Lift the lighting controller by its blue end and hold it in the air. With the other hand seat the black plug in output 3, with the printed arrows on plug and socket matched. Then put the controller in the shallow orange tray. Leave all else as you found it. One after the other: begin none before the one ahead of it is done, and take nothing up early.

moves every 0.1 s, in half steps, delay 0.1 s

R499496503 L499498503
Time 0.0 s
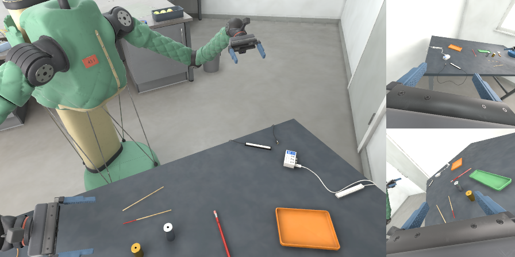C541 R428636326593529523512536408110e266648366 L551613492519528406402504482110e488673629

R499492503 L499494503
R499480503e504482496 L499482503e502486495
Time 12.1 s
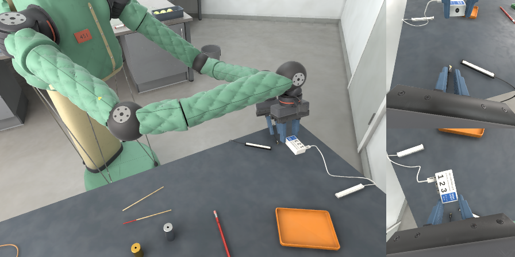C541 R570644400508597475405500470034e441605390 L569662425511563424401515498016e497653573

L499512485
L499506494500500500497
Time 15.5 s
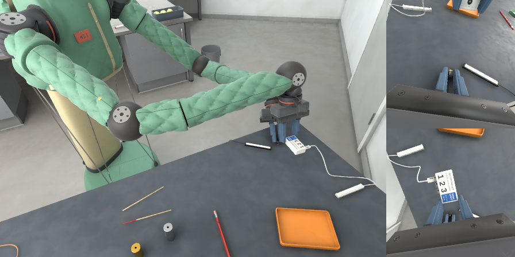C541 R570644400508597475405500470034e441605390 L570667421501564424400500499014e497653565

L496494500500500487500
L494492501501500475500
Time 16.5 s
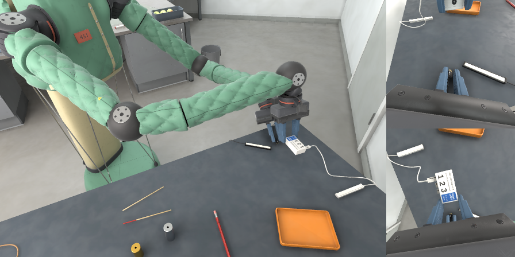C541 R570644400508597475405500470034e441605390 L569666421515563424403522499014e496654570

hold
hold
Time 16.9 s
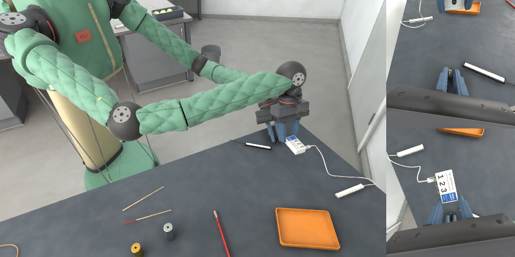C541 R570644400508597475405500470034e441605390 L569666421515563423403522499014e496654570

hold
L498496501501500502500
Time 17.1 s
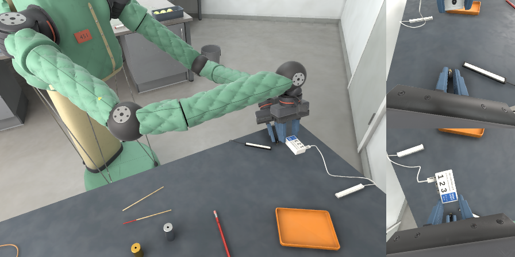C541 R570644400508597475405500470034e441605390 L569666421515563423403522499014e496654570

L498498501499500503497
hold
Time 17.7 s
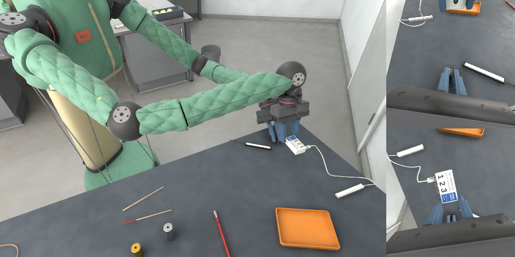C541 R570644400508597475405500470034e441605390 L569667421514563424402520499010e496654570

L500498500499500516500
L500498500499500521500
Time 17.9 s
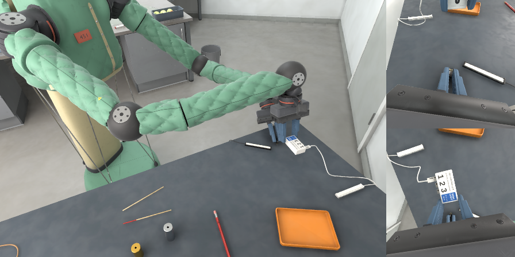C541 R570644400508597475405500470034e441605390 L569667421512563423401516499010e496654569

L500500500499500521500
L500500500500500518500
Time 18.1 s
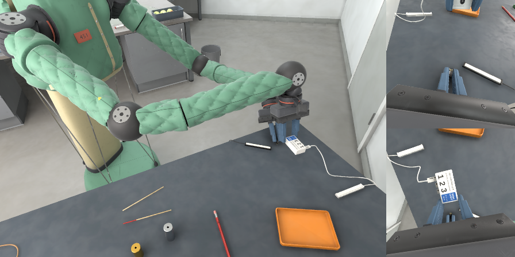C541 R570644400508597475405500470034e441605390 L569667421506564423400509499010e497653568

L500502500500500513500
L500502500502500508500
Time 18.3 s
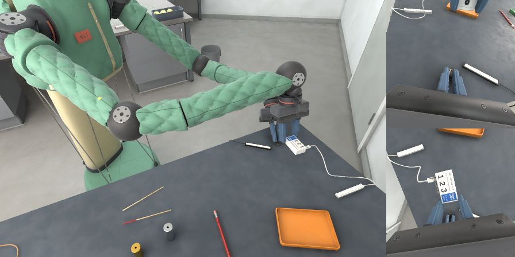C541 R570644400508597475405500470034e441605390 L570667421502564423400502499010e497653567

hold
hold
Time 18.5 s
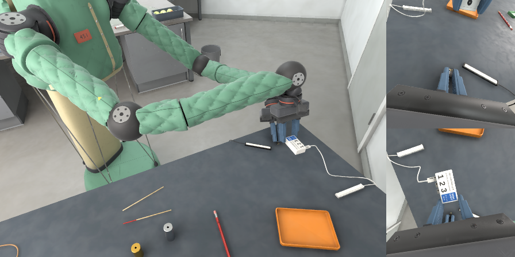C541 R570644400508597475405500470034e441605390 L570667421500564423400499499010e498652566

R495498498500492500505 L499484498502500499497
R491498496497482499500 L501466497500502500505e507490478
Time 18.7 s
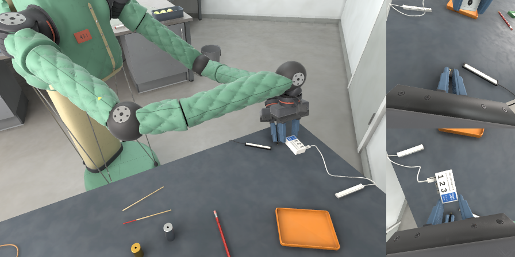C541 R570644400508597475405500469034e441605390 L570667421500564423400499499010e498652566

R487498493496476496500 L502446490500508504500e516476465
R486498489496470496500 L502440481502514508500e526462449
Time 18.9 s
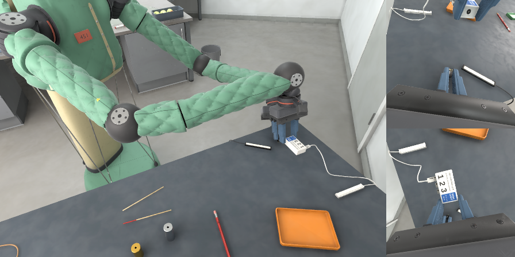C541 R569644399511596475408500462034e440605389 L570663421499564423400499500009e498651565

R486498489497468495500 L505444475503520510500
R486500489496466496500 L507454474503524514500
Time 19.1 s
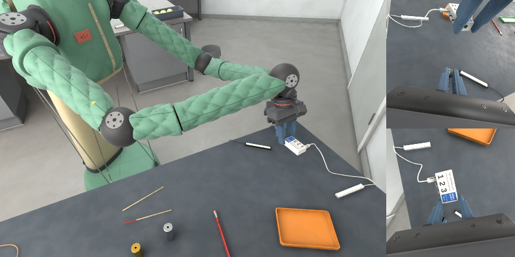C541 R568644398515595475413501451034e437606385 L571657418492565424400495506010e501648562

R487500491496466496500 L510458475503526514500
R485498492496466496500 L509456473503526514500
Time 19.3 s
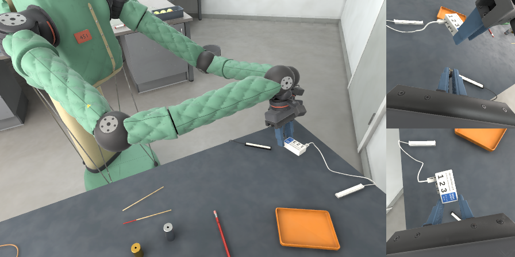C541 R566645397520595475420501440034e433606382 L572652416481565426402489516009e504643556

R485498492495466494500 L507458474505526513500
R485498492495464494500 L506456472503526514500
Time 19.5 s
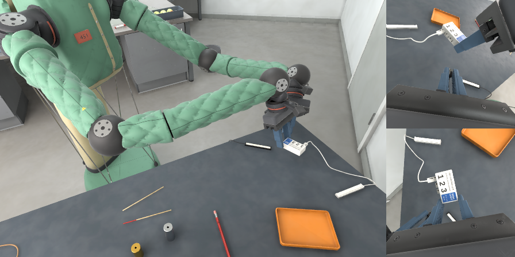C541 R565645396525594476428502431034e430607379 L573648413471564429405484525009e507636549

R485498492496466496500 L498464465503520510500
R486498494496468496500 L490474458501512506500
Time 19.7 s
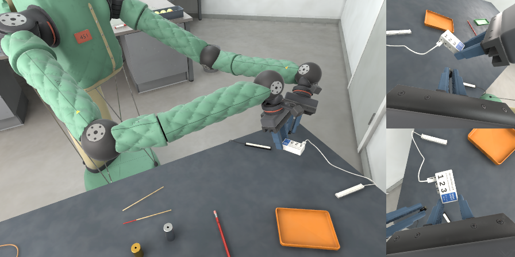C541 R564645395530593478438501421034e426607375 L574644409461563433408479534009e509629541

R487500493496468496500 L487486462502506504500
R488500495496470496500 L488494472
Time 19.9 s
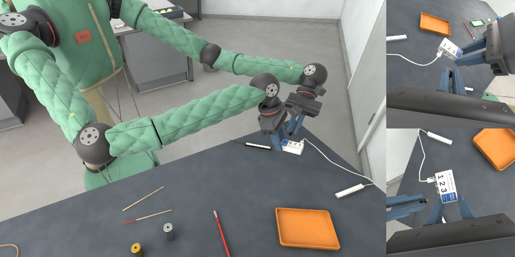C541 R562645395534592480448501415034e423607372 L573642405457562435410477537009e510624534

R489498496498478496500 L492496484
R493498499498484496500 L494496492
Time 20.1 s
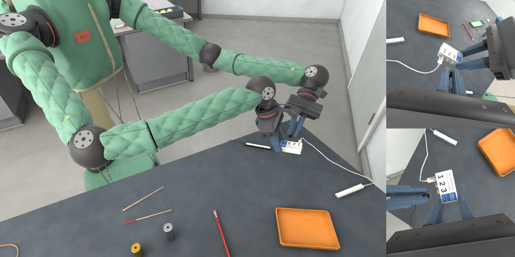C541 R561646394537591483457500409034e420608369 L572642402456563435410476537009e509622531

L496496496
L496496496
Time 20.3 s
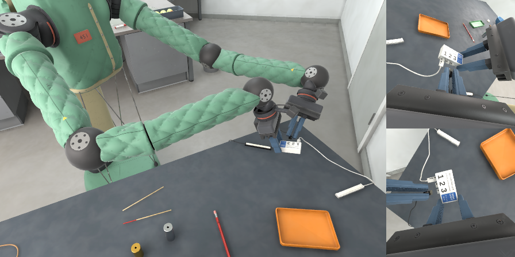C541 R561646393539591484462500408034e418608368 L572642401456563435410476537009e509622530

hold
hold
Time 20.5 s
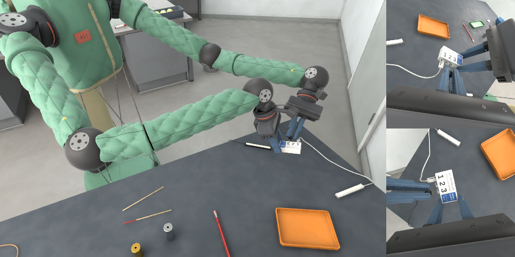C541 R561646393539591484462500408034e418608368 L571642400456563435410476537009e509621529

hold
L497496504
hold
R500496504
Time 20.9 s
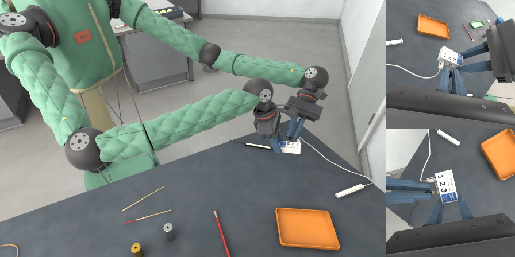C541 R561646393539591484462500408034e418608368 L571642400456563435410476537009e509622529

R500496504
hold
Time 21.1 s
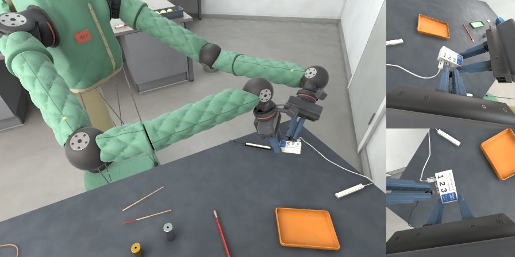C541 R561646394539591484462500408034e418608368 L571642400456563435410476537009e509622529

hold
L498496501504502498490
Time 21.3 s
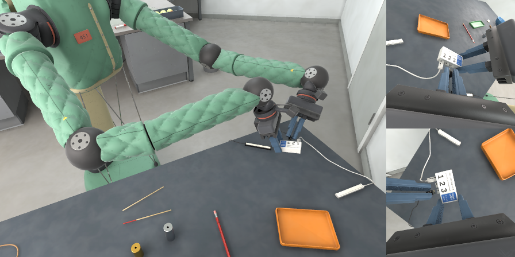C541 R561646394539591484462500408034e418608368 L571642400456563435410476537009e509622529

L497498499508502498500
L496496497510502497500
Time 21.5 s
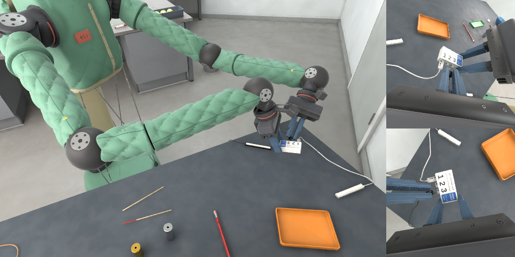C541 R561646394539591484462500408034e418608368 L571642400456563436410476538009e509621529

L496494497508502498500
L496494497
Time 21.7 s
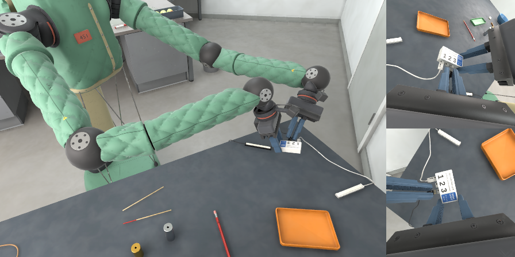C541 R561646394539591484462500408034e418608368 L571642399456566439411475537009e510619527

L495498498502500499500
R500496504500498500500
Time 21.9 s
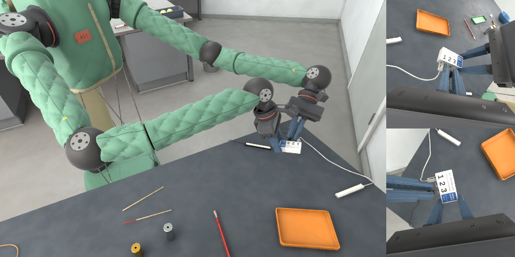C541 R561646394539591484462500408034e418608368 L571642399456567441411475537009e510618526

R500494504
hold
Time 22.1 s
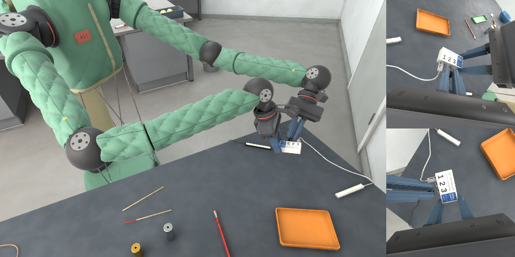C541 R561646394539591484462500408034e418608368 L571642399457568441411475537009e510618526

hold
L496496497
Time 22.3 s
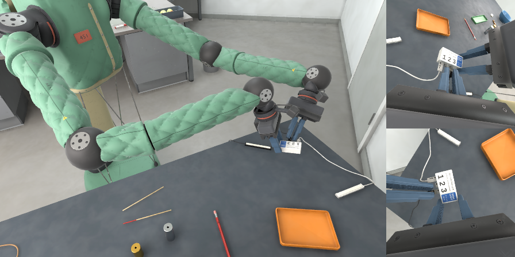C541 R561646394539591484462500407034e418608368 L571642399457568441411475537009e510618526

L496496496
L494496492
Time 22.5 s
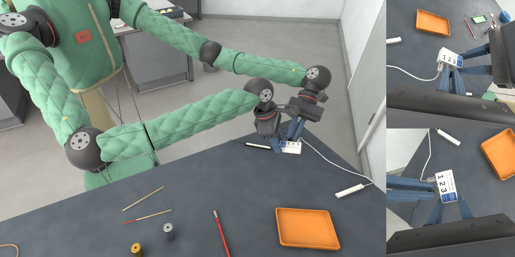C541 R561646393539591484462500408034e418608368 L571642398456568441411475537009e510618526

L492496493
L491496491
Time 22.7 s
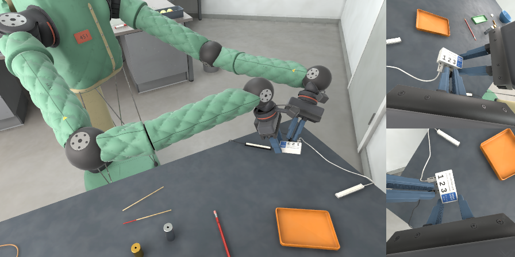C541 R561646393538591483462499408034e418608368 L570642398457568441411475537009e510617525

L490496489
L489496488
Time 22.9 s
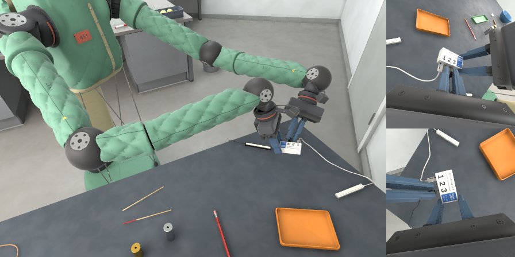C541 R561646393538591483461499408034e418608368 L570642398457568441411475537009e510617525

L488496486
hold
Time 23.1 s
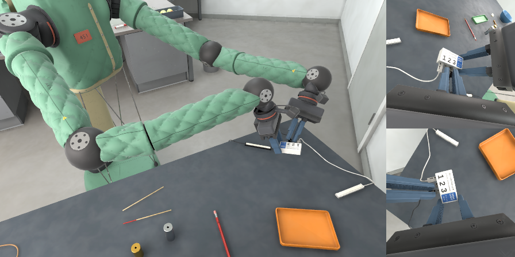C541 R561646393538591483461499408034e418608368 L570642397457568441410475537009e510617525

L491496491
L495496498
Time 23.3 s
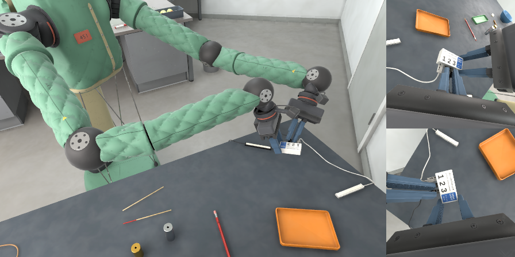C541 R561646393538591483461499408034e418608368 L570642396457569441410475537009e509617524

L499496507
L500496509
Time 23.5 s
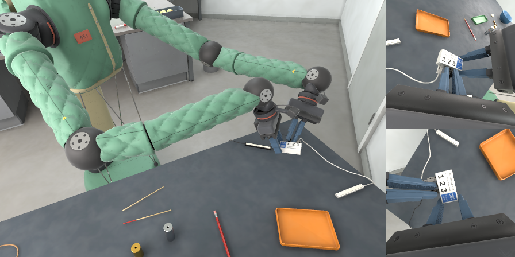C541 R561646393538591483461500408034e418608368 L570642397457568441411475537009e509617524

L500496509
L499496507
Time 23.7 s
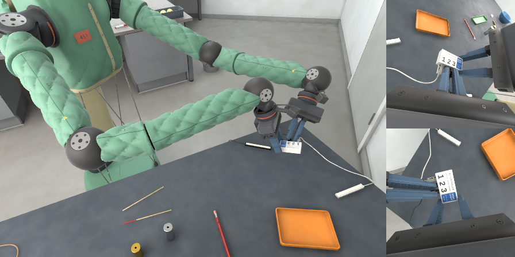C541 R561646394539591484462500407034e418608368 L570642397456568441411475537009e510617525

hold
hold
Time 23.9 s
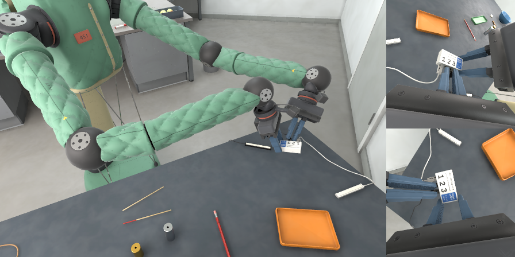C541 R561646394539591484463500407034e418608368 L570642398457568440411475537009e510618526

L499498503500500500510
L499496503500500500504
hold
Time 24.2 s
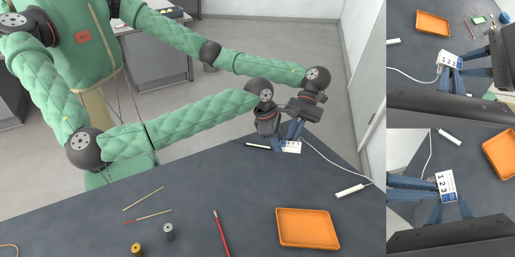C541 R561646394539591484463500407034e418608368 L570642398456567440411475537009e510618526

L497496504
hold
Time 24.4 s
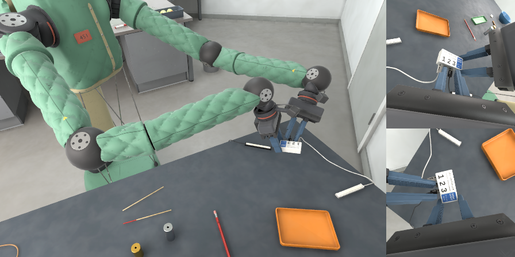C541 R561646394539591484462500407034e418608368 L570642398456567440411475537015e510618526

hold
hold
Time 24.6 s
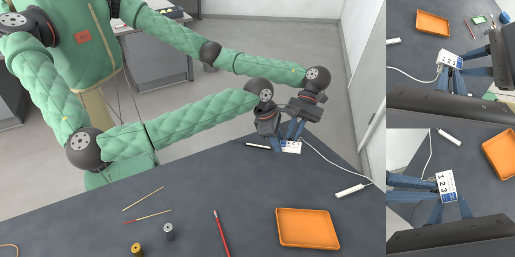C541 R561646394539591484462500407034e418608368 L570642398456568440411475537013e510618526

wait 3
L498496505
hold
hold
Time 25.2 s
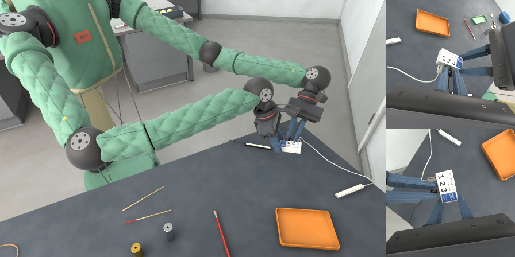C541 R561646394539591484462500407034e418608368 L570642398456568441411475537013e510618526

hold
L497494504494500492500
L496494502487500484500e491518500
